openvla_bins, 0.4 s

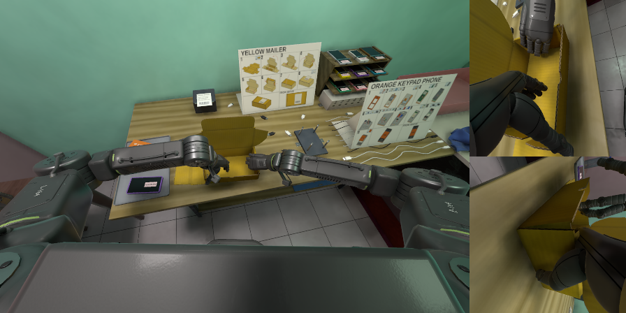R 88 29 682, -1 -9 100, -99 11 0, 9, tips 14 30 103, 18 52 105, 3 52 105, -10 51 102, -23 49 91. L -65 72 591, -21 68 70, -66 43 -62, 81, tips 13 10 103, 17 -89 104, 3 -89 105, -10 -90 102, -23 -85 87. Base. Head 1 57. Camera 609, 0 -54 -84

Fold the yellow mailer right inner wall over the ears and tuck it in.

128 128 128 128 128 128 17 127 129 128 128 128 128 128 128 128 128 128 128 128 128 128 125 129 150 112 127 155 255 128 128 128 128 128 128 128 128 128 128 128 128 128 128 128 128 128 128 128 128
